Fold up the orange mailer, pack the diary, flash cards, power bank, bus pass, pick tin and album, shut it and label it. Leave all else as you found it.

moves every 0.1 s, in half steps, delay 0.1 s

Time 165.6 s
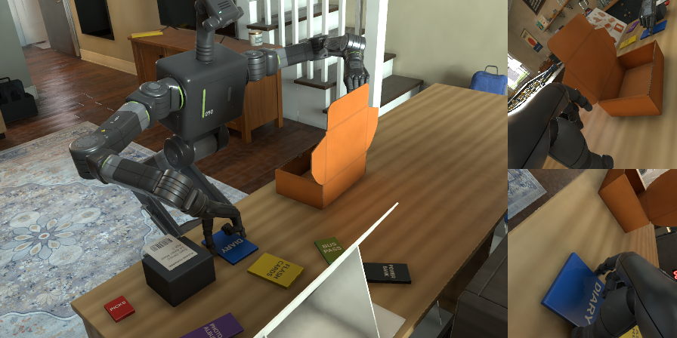C529 R476678485520596480573499569055t515500624i515596625m506543574r490540566l478539560e389632522 L575640613497594466509534594049t515497625i515410625m506456574r490460566l478461559e562623725

R534420540t500517501i501482501m500500497r500500497l501501497
R561412565500496500500m500500497r500500497l501501497
R582418584500496500500m500500497e543474486
R589432595500496500500m500500497r500500497l500500498e552474485
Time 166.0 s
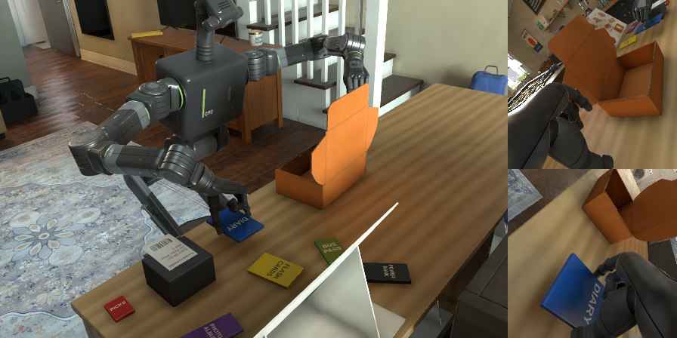C529 R482663492521596480572499570054t514499624i515593625m506543570r490540562l479540556e391629521 L575639614497594466509534594049t515497625i515410625m506456574r490460566l478461559e562623725

R594448602500496500500m501500497r500501497l500500498e564478483
R597462604502496500500e573482484
R598476602502496498500m500500497r500501497l500501498e579486487
R594488601500496498500e586488493
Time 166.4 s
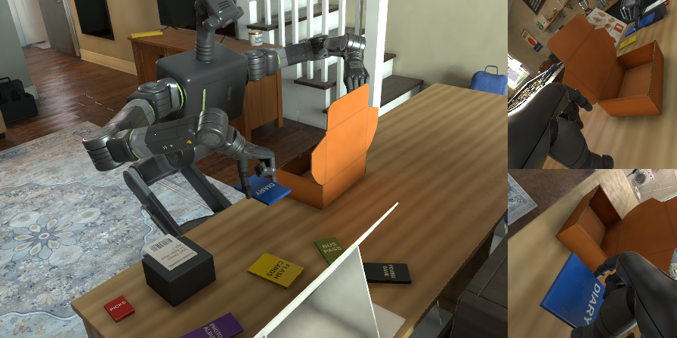C529 R501652512521596481570499572054t514499624i515593625m507543567r490541559l479540553e403625518 L575640614497594466509534594049t515497625i515410625m506456574r490460566l478461559e562623725

R590498599500496498500e586490497
R588502597500496498500t500517501m500501498r500501499l500501499e589490500
R587504595500496498500e596488505
R585504594500496500500e596488511
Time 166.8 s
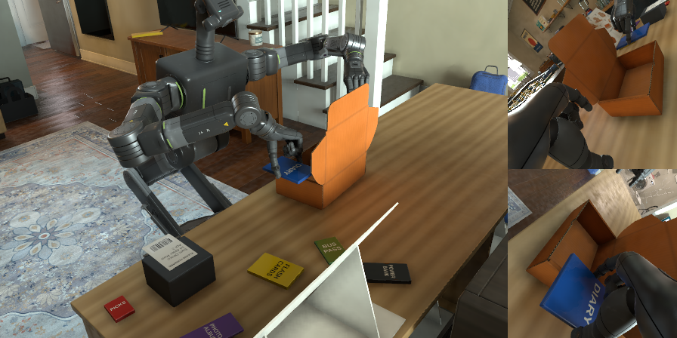C529 R520651532522596481568499574055t514499624i515593625m506544564r490541557l478541552e420623517 L575640614497594466509534594049t515497625i515410625m506456574r490460566l478461559e562622725

R585504594500496498500m500501499r500501499e597488517 L498500500
R583508594500496498500e598492523
R567532576500496498500e578504522
R546558554e553520517
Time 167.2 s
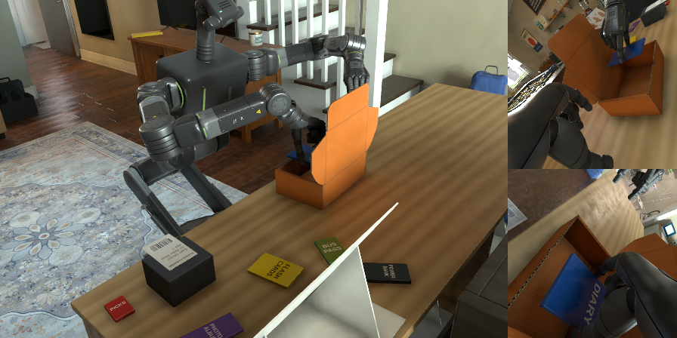C529 R537652550522596482566499575055t514499624i515593625m506545563r490542556l478542551e439621520 L575640614497594466509534594049t515497625i515410625m506456574r490460566l478461559e562623725

R520582528e523536509
R506590511e506542503
R498584502e498538500
R498568500e500532502
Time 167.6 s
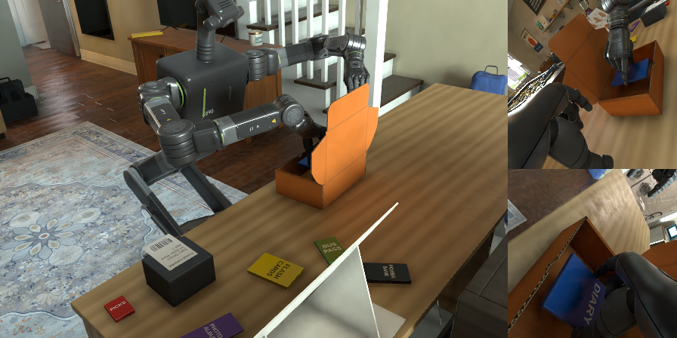C529 R544668558523596482565499576055t514499624i515593625m506545562r490543556l478542551e446629522 L575640614497594466509534594049t515497625i515410625m506456574r490460566l478461559e562623725

R498548500e500522502
R496532501e500514502
R496520501e500506500
hold
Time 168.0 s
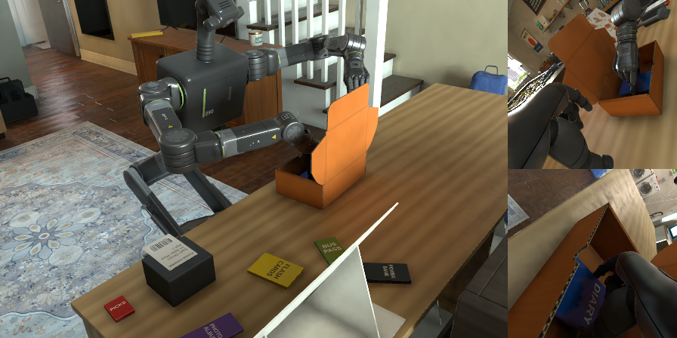C529 R544676558523596482565499576055t514499624i515593625m506545562r490543556l478542551e446632522 L575640614497594466509534594049t515497625i515410625m506456574r490460566l478461559e562623725

hold
hold
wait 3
R496500499
hold
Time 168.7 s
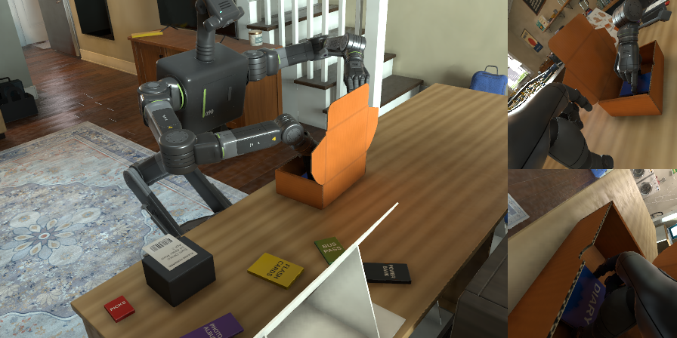C529 R544677558523596482565499576055t514499624i515593625m506545562r490543556l478542551e445633522 L575640614497594466509534594049t515497625i515410625m506456574r490460566l478461559e562623725

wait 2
R498500500t500513501i501488501
R498498500t500504501i500496501
R498494500t500499500i500501500
R498486500t500499500i500501500
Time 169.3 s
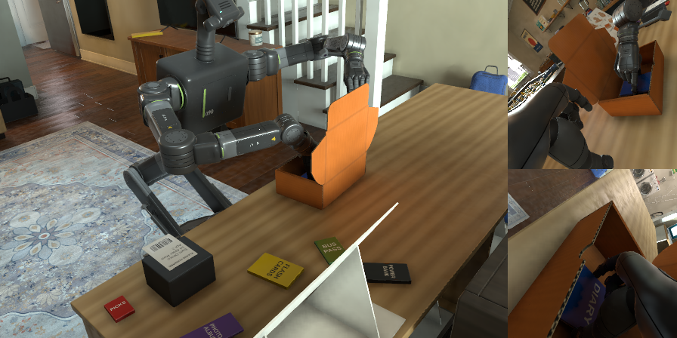C529 R544677558523596482565499576056t514499624i516594625m506545562r490543556l478542551e445633522 L575640614497594466509534594049t515497625i515410625m506456574r490460566l478461559e562623725

R498458500t500498500i500502500
R498426500t500498500i500502500
R496398501502502500500t501495500i500506500m500499504r500500503l501498502
R492386499504504501500m500498507r500499503l501498503e504436501
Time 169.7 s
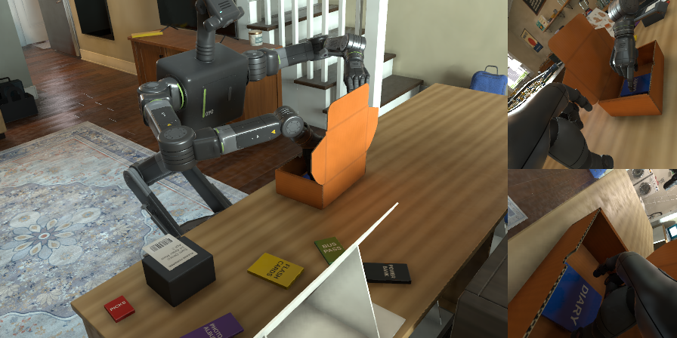C529 R544669558523596482565498576060t514496624i515597625m506545562r490543556l478542551e446629522 L575640614497594466509534594049t515497625i515410625m506456574r490460566l478461559e562623725

R477378497509512505500m500499508r500498507l500498506e492430499
R457380494513520506500m500500506r500499504l500499505e475432495
R432394493515524506500m500500505r500499503
R414406489513524506500r500500502l501500502
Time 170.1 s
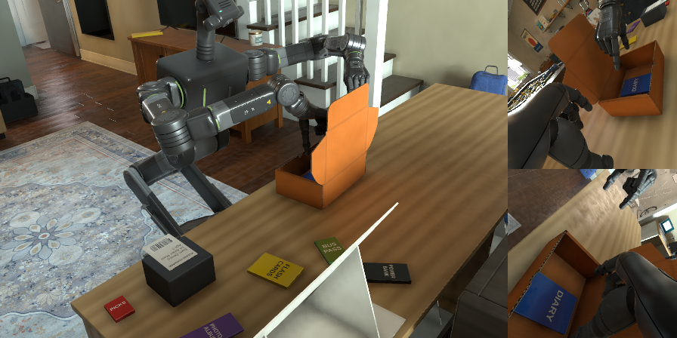C529 R538643557519597486572496569065t515492624i515601625m506544571r490541562l478539557e440615521 L575640614497594466509534594049t515497625i515410625m506456574r490460566l478461559e562622725

R400418489513522506500l501500502
R392430488513520506500r500500502
R383442487511518507500r500500502l500500501e404474493
R379452486511516505500
